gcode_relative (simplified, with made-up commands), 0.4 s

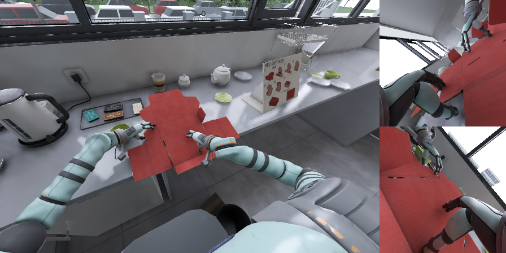R 423 -225 873, 32 1 -95, 91 28 31, 81, tips 12 -10 103, 18 89 104, 4 89 105. L 562 -36 885, 28 -53 -80, -21 78 -59, 50, tips 13 -8 105, 18 -70 106, 4 -71 105. Base. Head -25 42. Camera 125 -36 1380, 59 -31 -74, -42 -91 5

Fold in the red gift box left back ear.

T1 M100 (thumb) 1.2 -1.2 -0.2
T2 G91 G1 X1.8 Y-14.9 Z-1.2 A0.0 B0.0 C0.0 S50.0
